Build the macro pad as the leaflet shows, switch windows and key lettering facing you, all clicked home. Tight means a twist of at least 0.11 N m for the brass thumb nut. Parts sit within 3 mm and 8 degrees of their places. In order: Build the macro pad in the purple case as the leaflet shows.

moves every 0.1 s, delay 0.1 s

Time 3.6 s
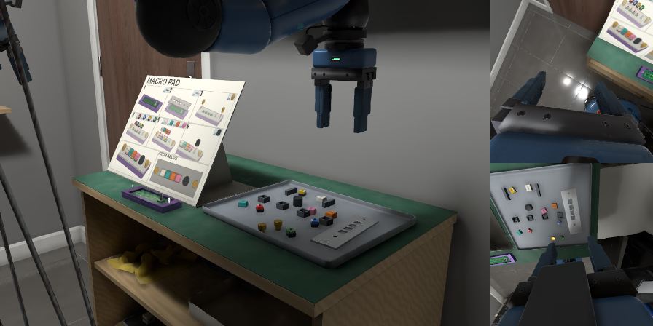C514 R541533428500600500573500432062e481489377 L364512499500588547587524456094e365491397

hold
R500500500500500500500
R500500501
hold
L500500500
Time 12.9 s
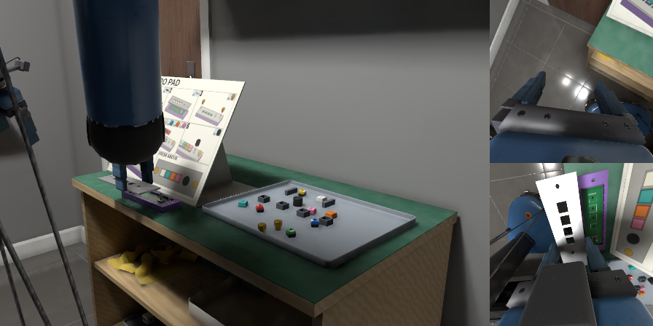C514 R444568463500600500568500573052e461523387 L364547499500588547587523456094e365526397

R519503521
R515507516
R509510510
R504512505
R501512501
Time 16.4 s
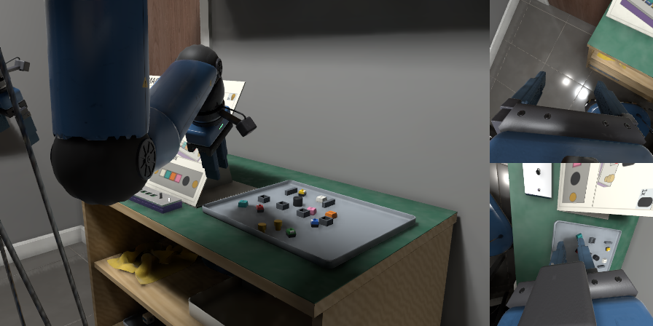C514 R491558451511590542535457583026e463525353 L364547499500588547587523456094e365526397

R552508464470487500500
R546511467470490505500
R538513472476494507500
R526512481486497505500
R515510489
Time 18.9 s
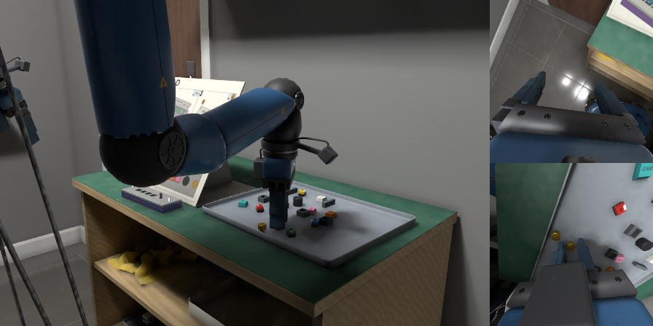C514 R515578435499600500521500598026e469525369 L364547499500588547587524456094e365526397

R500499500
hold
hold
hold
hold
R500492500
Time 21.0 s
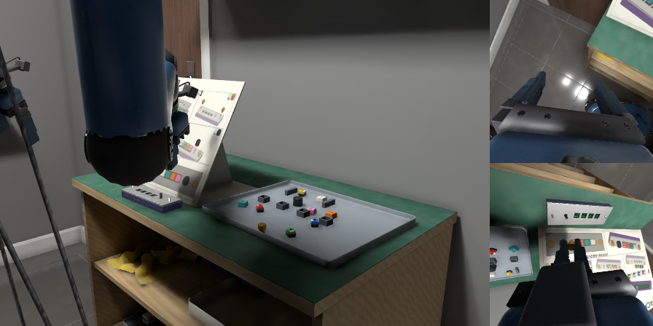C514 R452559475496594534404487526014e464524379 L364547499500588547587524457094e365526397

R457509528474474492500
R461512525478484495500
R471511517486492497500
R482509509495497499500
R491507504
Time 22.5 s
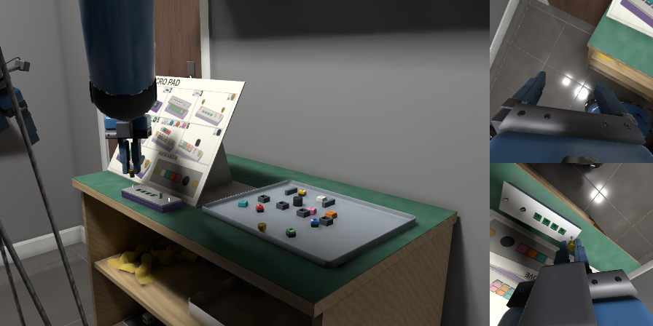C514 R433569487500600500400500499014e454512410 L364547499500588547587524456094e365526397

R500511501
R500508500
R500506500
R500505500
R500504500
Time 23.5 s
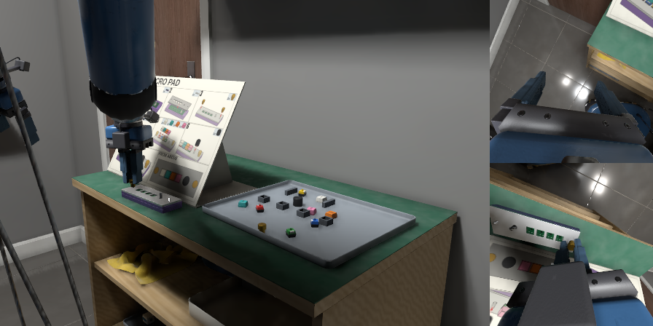C514 R433573487500600500411500545014e454512410 L364547499500588547587524456094e365526397

R500501500500556500500
R500501500500557500500
R500501500500557500500
R500501500500557500500
R500501499500557500500
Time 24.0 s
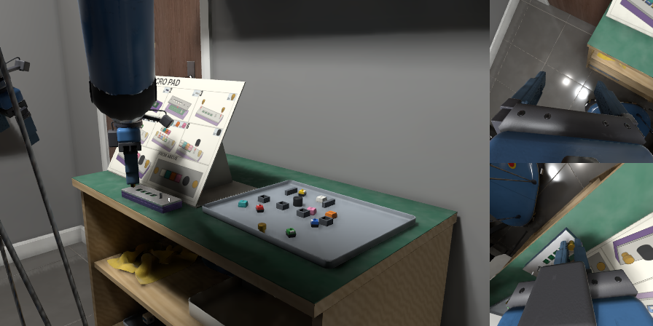C514 R433573487501600500496500600014e454512410 L364547499500588547587524456094e365526397

R500501499500556500500
R500501499500556500500
R499501500500557500500
R499501500500557500500
R499501500501557500500
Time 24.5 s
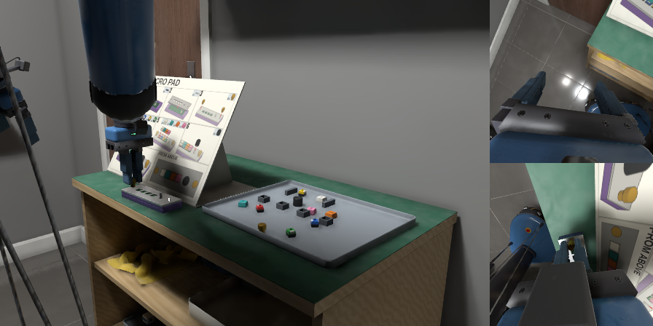C514 R433573487500600499585500552014e454512410 L364547499500588547587524456094e365526397

R499501500501557500500
R499501500500557500500
R499501500500556501500
R499501500500556500500
R499500500500557500500
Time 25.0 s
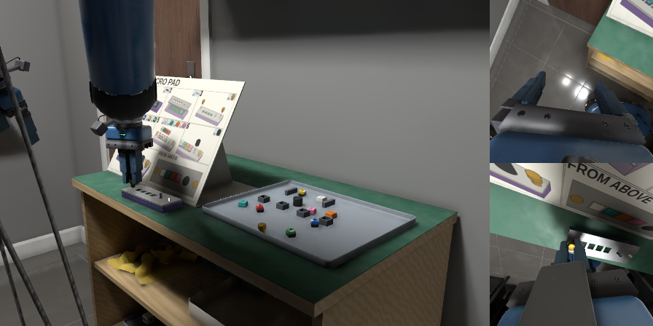C514 R433573487500600500587500451014e454512410 L364547499500588547587524456094e365526397

R499500500500557500500
R499500500500556500500
R499500500501556500500
R500500500501556500500
R500499500500556500500
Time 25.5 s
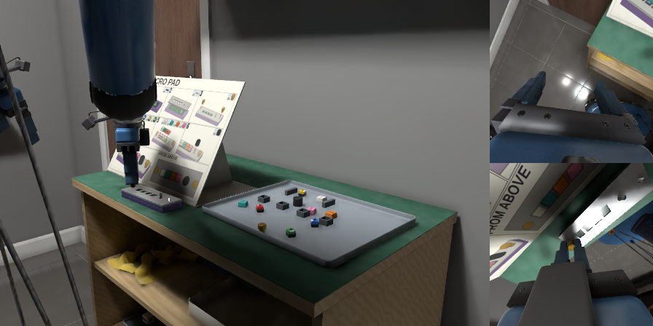C514 R433573487500600500498500400014e454512410 L364547499500588547587524456094e365526397

R500499500500556500500
R500499501500555500500
R500499500500550500500
R500499500501542500500
R500499500501525500500
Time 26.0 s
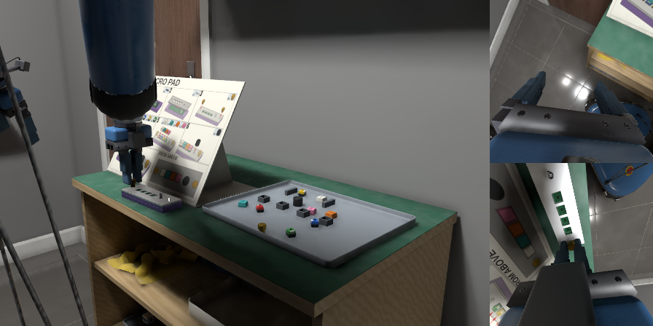C514 R433573487500600500417500444014e454512410 L364547499500588547587523456094e365526397

hold
R500499500500501500500
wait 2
R500499500500500500510
R500499500500500500508
hold
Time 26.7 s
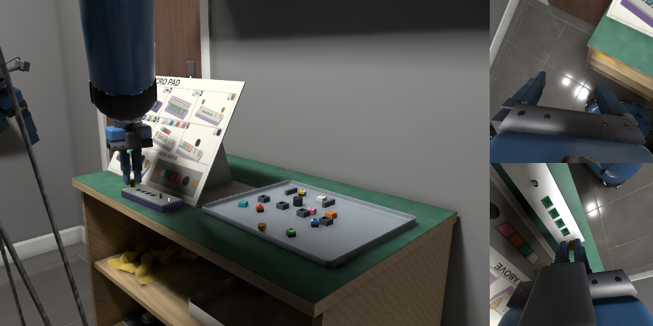C514 R433573487500600500413500451022e454512410 L364547499500588547587523456094e365526397

hold
R500500500500490500500
R500500500500472500500
R500500500500457500500
R500499499500448500500
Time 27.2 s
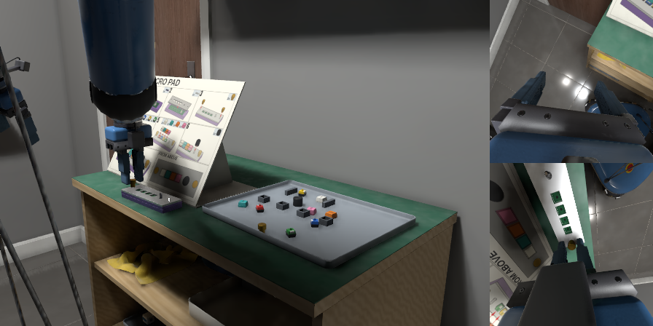C514 R433573488500600500437500422022e454512410 L364547499500588547587523456094e365526397

R500499499500445500500
R500500499500444500500
R500500500500444500500
R500499500500444500500
R500499500500444500500
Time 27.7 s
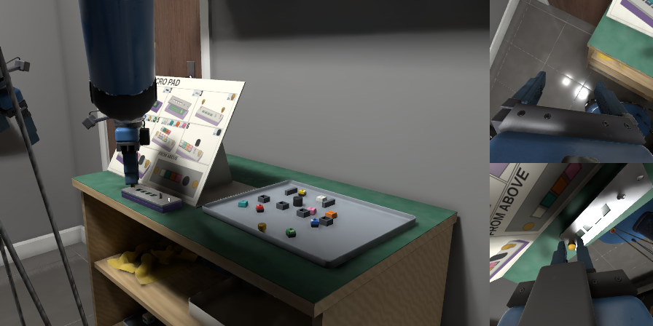C514 R433573487500600500537500407022e454512410 L364547499500588547587523456094e365526397

R500500499500445500500
R500500499500445500500
R500500500500444500500
R500500500500444500500
R501499500500444500500
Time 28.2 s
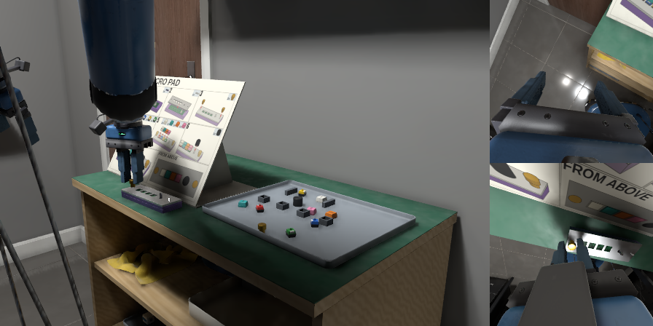C514 R433573487500600500599500487022e454512410 L364547499500588547587523456094e365526397

R501499500500444500500
R500500500500444500500
R500500500500444499500
R500500500500445499500
R500500500500445500500
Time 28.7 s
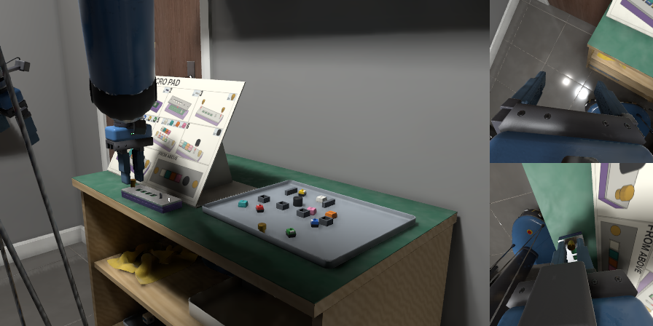C514 R433573487500600500560500580022e454512410 L364547499500588547587523456094e365526397

R500499500500444500500
R500499500500444500500
R500500500500444500500
R500500500500444500500
R500500499500444500500
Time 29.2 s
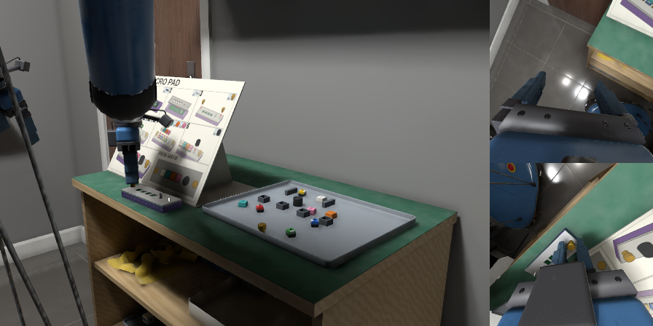C514 R433573487500600500459500591022e454512410 L364547499500588547587523456094e365526397

R500500499500444500500
R500500500500445500500
R500499500500448500500
R500499500500453500500
R500500500500466500478
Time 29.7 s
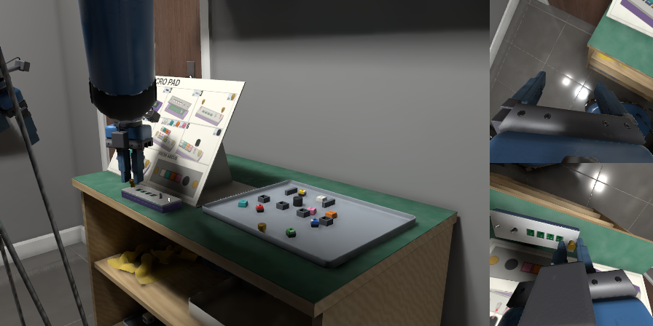C514 R433573487500600500401500514022e454512410 L364547499500588547587523456094e365526397

R500500500500485500500
hold
R500500500500500500500
hold
hold
R500500500500510500500
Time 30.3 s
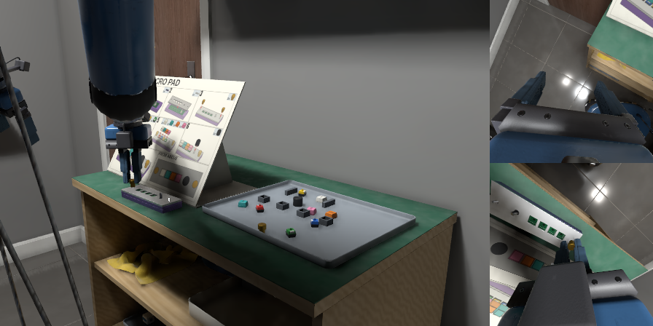C514 R433573487500600500400500501014e454512410 L364547499500588547587524456094e365526397

R500500500500528500500
R500500500500543500500
R500500500500551500500
R500500500500555500500
R500500500500556500500
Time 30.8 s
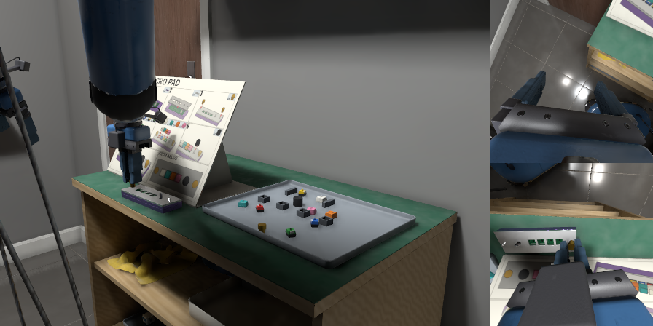C514 R433573487500600500431500572014e454512410 L364547499500588547587524456094e365526397

R500500500500556500500
R500499500500556500500
R500499500500556500500
R500499500500555500500
R500499500500555500500
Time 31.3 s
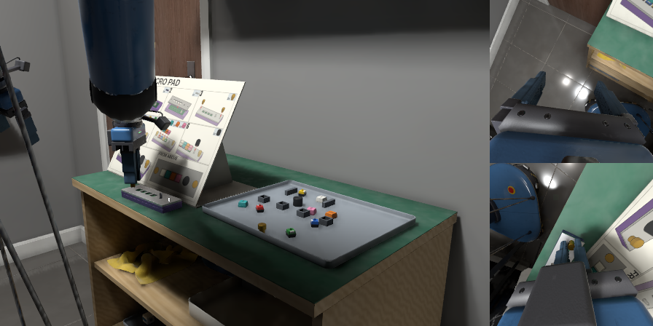C514 R433573487500600500529500596014e454512410 L364547499500588547587523456094e365526397

R500499500500556500500
R500499500500556500500
R500499500500556500500
R500499500500556500500
R500499500500556500500
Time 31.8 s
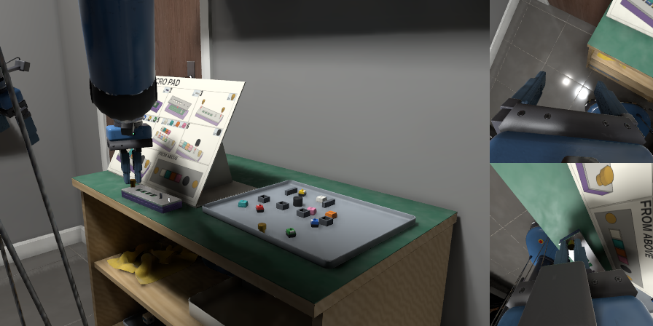C514 R433573487500600500598500521014e454512410 L364547499500588547587523456094e365526397

R500499500500556500500
R500499500500556500500
R500499500500555500500
R500499500500555500500
R500499500500556500500
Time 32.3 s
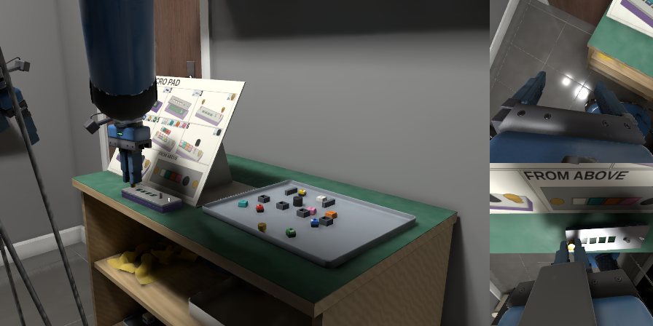C514 R433573487499600500566500425014e454512410 L364547499500588547587523456094e365526397

R500499500500556500500
R500499500500556500500
R500499500500556500500
R500499500500556500500
R500499500500556500500
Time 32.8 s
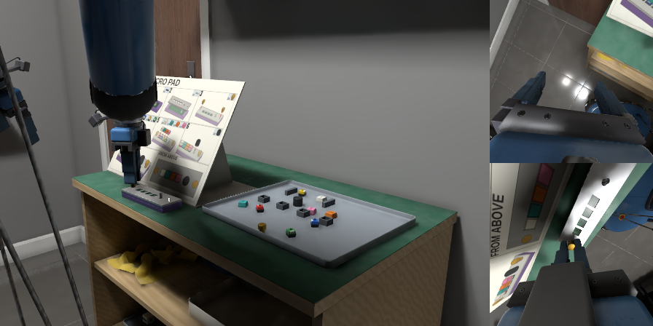C514 R433573487500600500467500406014e454513410 L364547499500588547587523456094e365526397

R500499499500552500500
R500499499500546500500
R500499499500534500500
R500499500500516500500
hold
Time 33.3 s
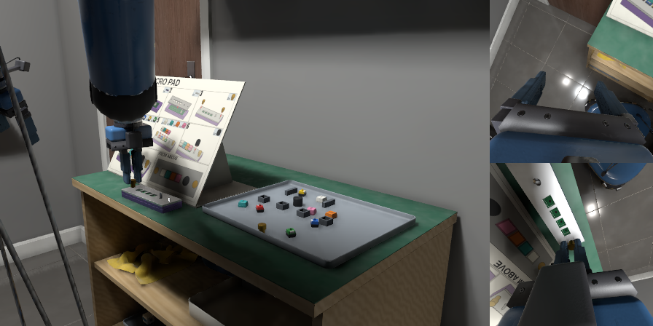C514 R433573487500600500413500450014e454513410 L364547499500588547587523456094e365526397

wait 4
R499498500
hold
hold
R500498500
hold
R500498500500500500510
R500498500500500500508
hold
hold
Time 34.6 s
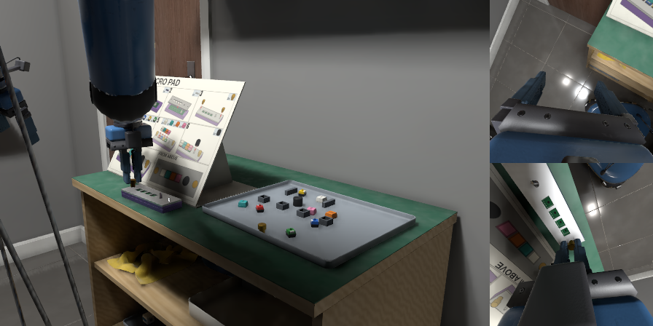C514 R433573487500600500413500450014e454513410 L364547499500588547587523456094e365526397

hold
hold
R500501499500490500500
R500501499500472500500
R500500500500457500500
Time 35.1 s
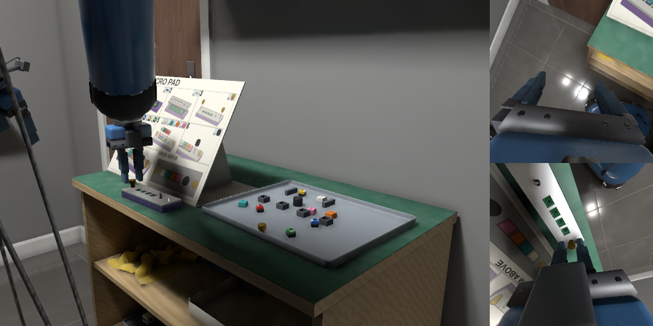C514 R433573487500600501420500440022e454513410 L364547499500588547587523456094e365526397

R500499500500449500500
R500500500500446500500
R500500500500444500500
R500500500500444500500
R500499499500444500500
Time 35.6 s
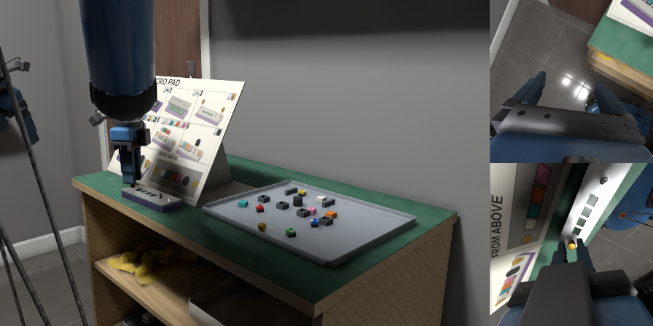C514 R433573487499600500506500400022e454512410 L364547499500588547587523456094e365526397

R500499499500444500500
R500500500500444499500
R500500500500444499500
R500500500500444500500
R500500500500445500500
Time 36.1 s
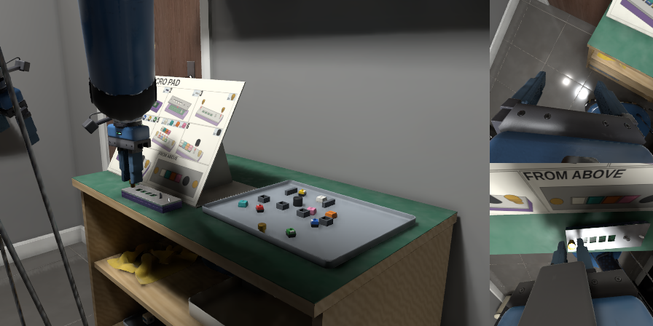C514 R433573487500600500590500457022e454512410 L364547499500588547587523456094e365526397

R500500500500445500500
R500499500499444500500
R500499500500444500500
R500500500500444500500
R500500499500444500500
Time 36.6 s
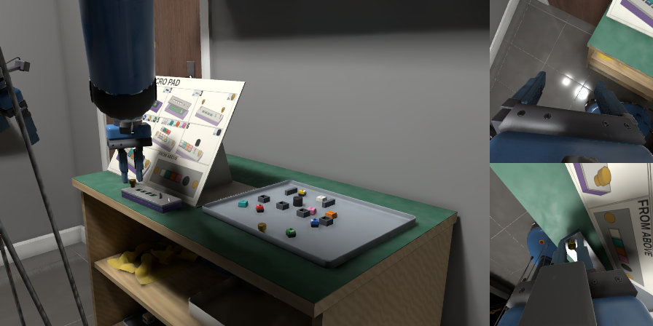C514 R433573487500600500582500558022e454512410 L364547499500588547587523456094e365526397

R500499500500444500500
R500500500500445500500
R500500500500445500500
R500500500500444500500
R500499500500444500500
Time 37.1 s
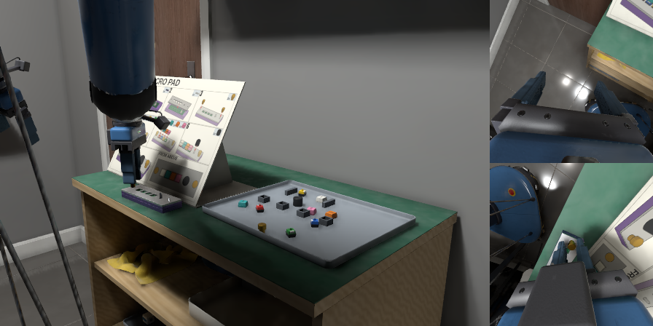C514 R433573487500600500489500599022e454512410 L364547499500588547587523456094e365526397

R500499500500444500500
R500500500501444500500
R500500500501445500500
R500500499500448500500
R500500500500453500500
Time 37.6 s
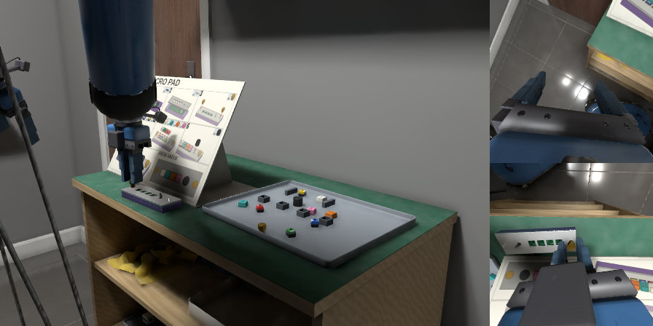C514 R433573487500600500408500540022e454512410 L364547499500588547587523456094e365526397

R500500500500466500478
R500499500500484500500
hold
hold
hold
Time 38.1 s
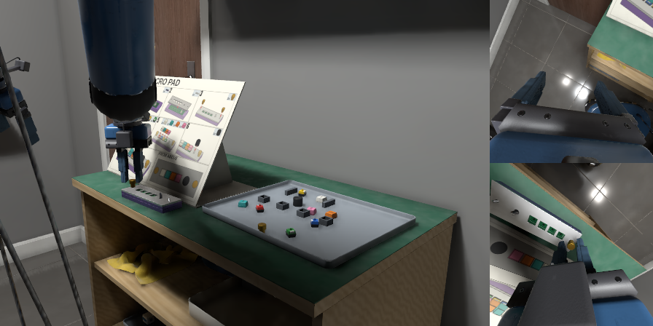C514 R433573487500600500400500500015e454512410 L364547499500588547587523456094e365526397

hold
R500500500500510500500
R500500500500528500500
R500500500500543500500
R500500500500552500500
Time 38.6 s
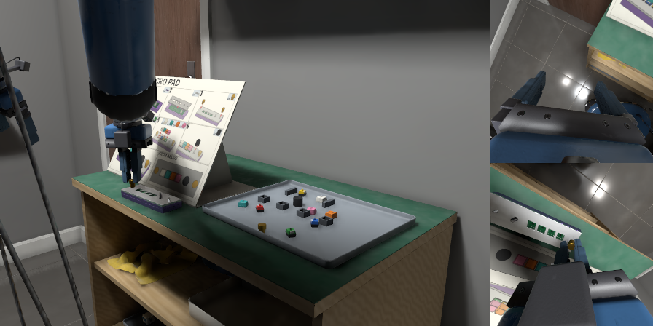C514 R433573487500600500404500528014e454512410 L364547499500588547587524456094e365526397

R500500500500555500500
R500500500500556500500
R500500500500556500500
R500500500500556500500
R500500500500556500500
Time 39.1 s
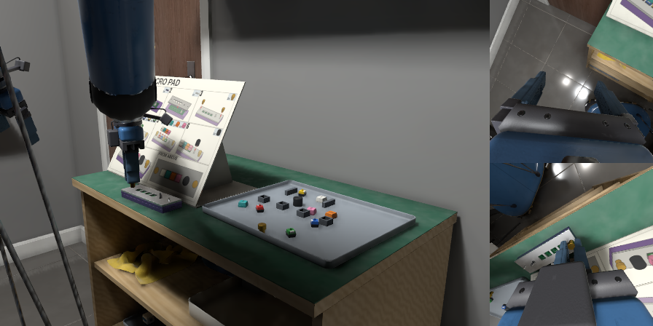C514 R433573487500600500477500597014e454512410 L364547499500588547587524456094e365526397

R500500500500555500500
R500500500500555500500
R500500500500556500500
R500500500500556500500
R500500500500556500500
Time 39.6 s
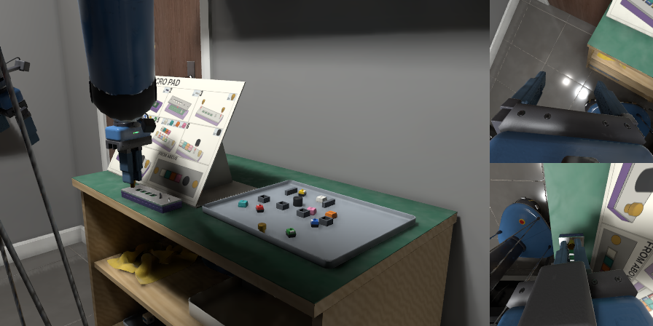C514 R433573487500600500573500568014e454512410 L364547499500588547587523456094e365526397

R500500500500556500500
R500500500500556500500
R500500500500556500500
R500500500500556500500
R500500500500555500500
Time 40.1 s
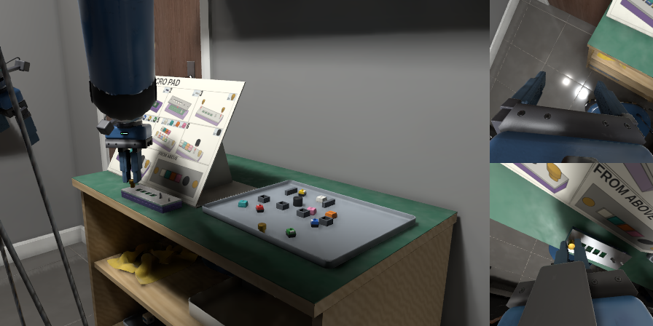C514 R433573487500600500595500469014e454512410 L364547499500588547587523456094e365526397

R500500500500555500500
R500500500500556500500
R500500500500556500500
R500500500500556500500
R500500500500556500500
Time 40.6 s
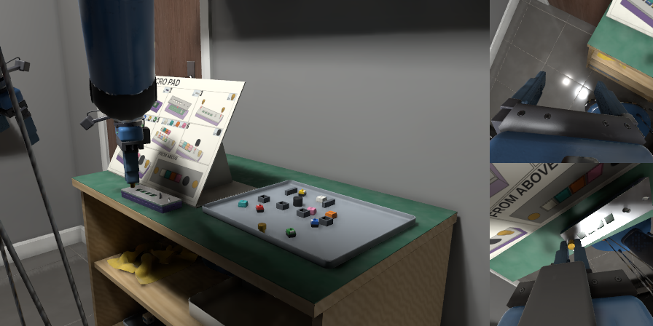C514 R433573487499600500519500402014e454512410 L364547499500588547587523456094e365526397

R500500500500556500500
R500499500500556500500
R500499500500552499500
R500499500500547499500
R500499500500534500500
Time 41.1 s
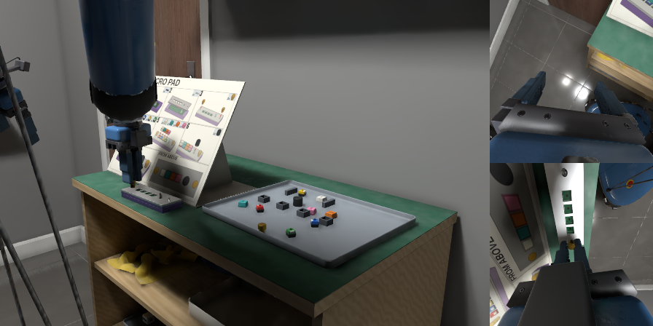C514 R433573487500600500426500433014e454512410 L364547499500588547587523456094e365526397

R500499500500515500500
hold
hold
R500499500500500500510
R500499500500500500508
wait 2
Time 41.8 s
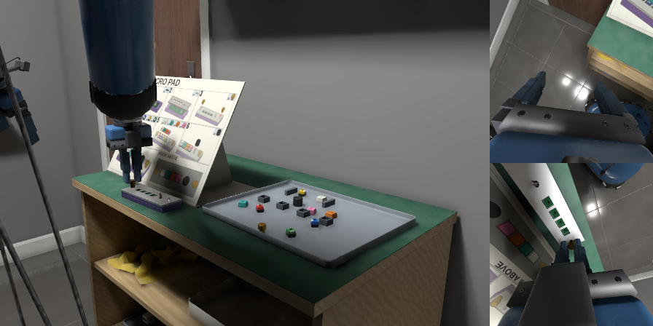C514 R433573487500600500413500450014e454512410 L364547499500588547587523456094e365526397

hold
hold
R500500499500497500500
R500500499500481500500
R500500500500464500500
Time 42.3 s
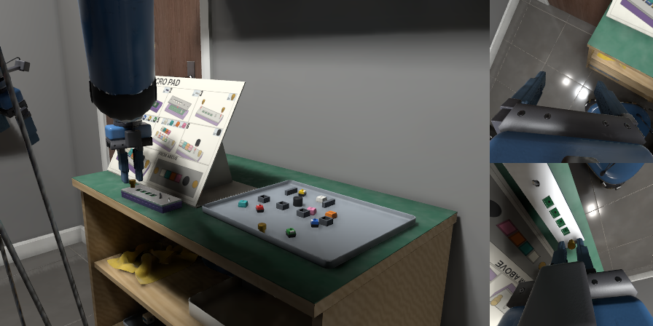C514 R433573487500600500416500446022e454512410 L364547499500588547587523456094e365526397

R500500500500453500500
R500500500500447500500
R500500500500444500500
R500500500500444500500
R500500499500444500500
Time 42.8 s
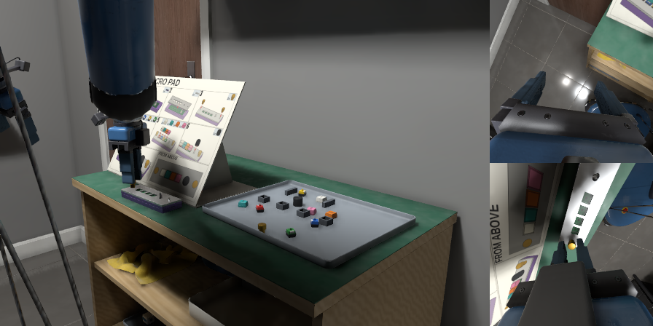C514 R433573487500600500496500400022e454512410 L364547499500588547587523456094e365526397

R500500499500444500500
R500499500500444500500
R500499500499445500500
R500500500499445500500
R500500500500444500500
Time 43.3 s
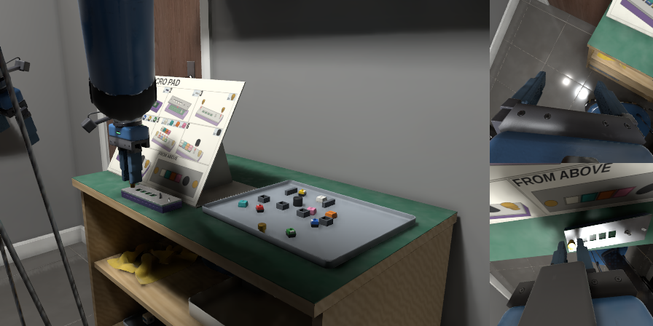C514 R433573487500600500585500447022e454512410 L364547499500588547587523456094e365526397

R500500500500444500500
R500500500500444500500
R500499500500444500500
R500499500500444500500
R500500500500444500500
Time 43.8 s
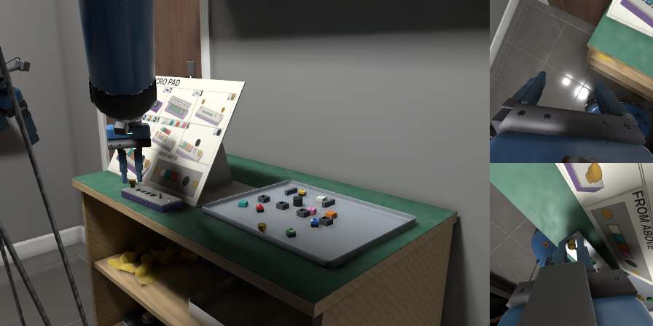C514 R433573487500600500587500549022e454512410 L364547499500588547587523456094e365526397

R500500500500445500500
R501500499500445500500
R500500499500444500500
R500500500500444500500
R500499500500444500500
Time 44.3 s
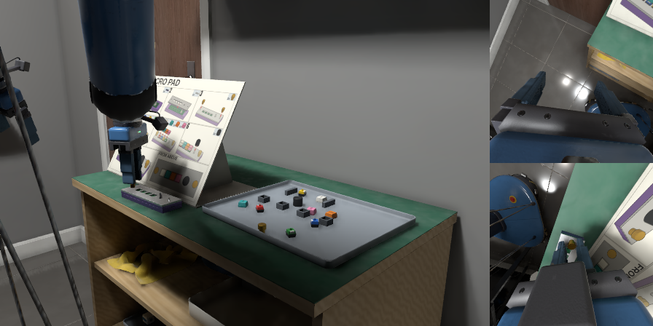C514 R433573487500600500500500600022e454512410 L364547499500588547587523456094e365526397

R500499500500444500500
R500500500500444500500
R500500500500444500500
R500500500500445500500
R500500500500451500500
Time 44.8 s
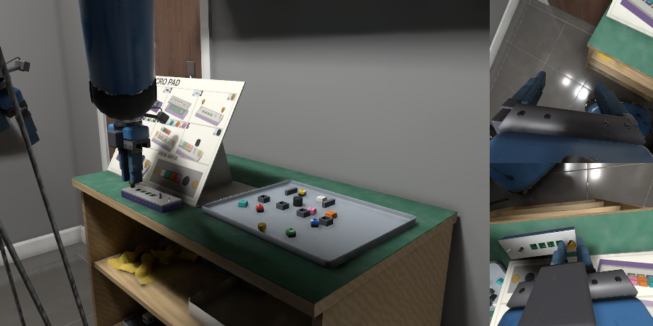C514 R433573487500600500413500548022e454512410 L364547499500588547587523456094e365526397

R500499500500459500478
R500499500500475500500
hold
hold
hold
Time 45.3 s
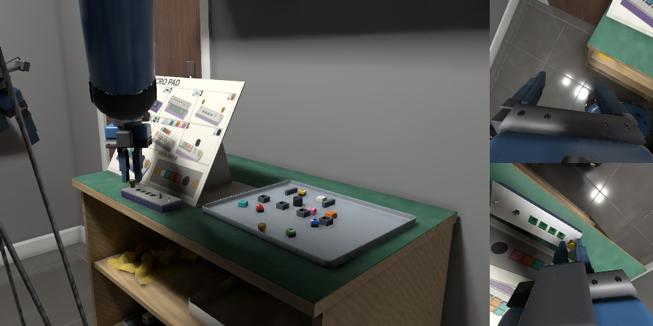C514 R433573487500600500400500501015e454512410 L364547499500588547587523456094e365526397

hold
R500500500500503500500
R500500500501519500500
R500500500501536500500
R500500500500548500500
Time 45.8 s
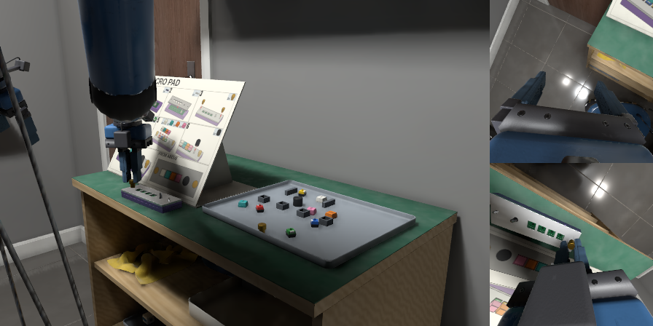C514 R433573487500600500404500529014e454512410 L364547499500588547587523456094e365526397

R500500500500554500500
R500500500500555500500
R500500500500555500500
R500500500500556500500
R500500500500556500500
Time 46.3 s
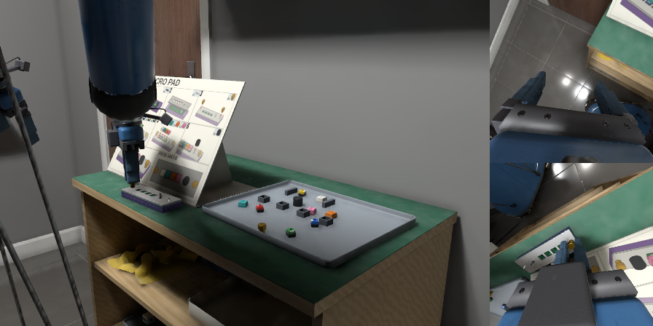C514 R433573487500600500476500597014e454512410 L364547499500588547587524456094e365526397

R500500500500556500500
R500500500500556500500
R500500500500556500500
R500500500500556500500
R500500500500556500500
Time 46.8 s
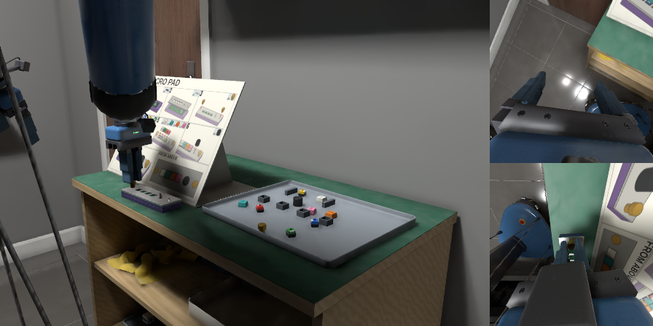C514 R433573487500600500574500568014e454512410 L364547499500588547587523456094e365526397

R500500500500556500500
R500500500500556500500
R500500500500555500500
R500500500500555500500
R500500500500556500500
